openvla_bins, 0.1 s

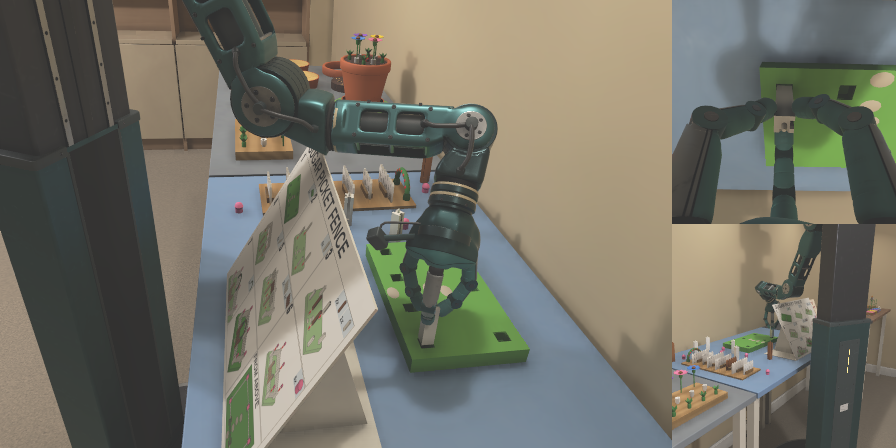R 132 117 724, -6 86 51, 33 -46 82, 17, tips 0 -16 152, 15 9 152, -14 8 151. Base. Camera 559, 5 -86 -51

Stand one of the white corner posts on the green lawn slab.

129 129 129 128 127 127 3 128 128 128 128 128 128 128 128 128 128 128 128
